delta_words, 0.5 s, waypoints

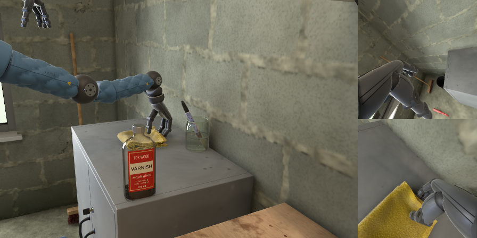R -94 413 1183, -35 91 -22, 77 42 48, 29, tips 17 24 123, 26 69 125, 6 71 125, -14 67 121. L -552 -3 1227, 0 100 0, -30 0 -95, 96, tips 17 13 122, 29 -106 123, 6 -107 125, -18 -107 121. Camera 448, 1 29 96, 100 -2 0

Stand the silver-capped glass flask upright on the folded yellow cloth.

R right 3 up 13 away 2 open 6t500496500i500503499m500502500r500505499 L right 0 tipaway 0
